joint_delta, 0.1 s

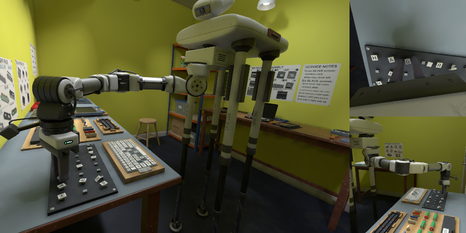R joints 30 88 -94 84 -91 86 -146, 807 122 21, 0 0 -100, 34 -94 0, 24. Torso joints 608. Base. Camera 803 602 284, -59 -78 -21, -81 59 8

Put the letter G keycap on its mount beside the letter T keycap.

R500500500500500500500487 B500500500
